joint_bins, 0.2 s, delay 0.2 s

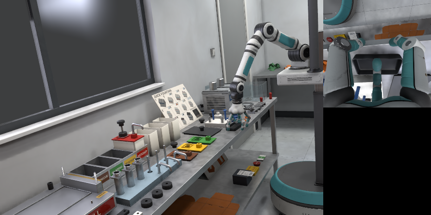R joints -61 53 94 -7 32 35, 353 488 20, 7 -1 -100, 85 52 5, 90, tips 0 -57 147, 54 -18 146, 50 67 147, 11 -15 113, -80 -27 146. Torso joints 699. Base. Camera -370 2267 616, 58 -79 -21, -82 -56 -14

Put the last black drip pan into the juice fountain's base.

128 128 128 128 128 128 127 128 128 128 128 128 128 126 125 128 128 128 128 131 129 128 128 128 128 128
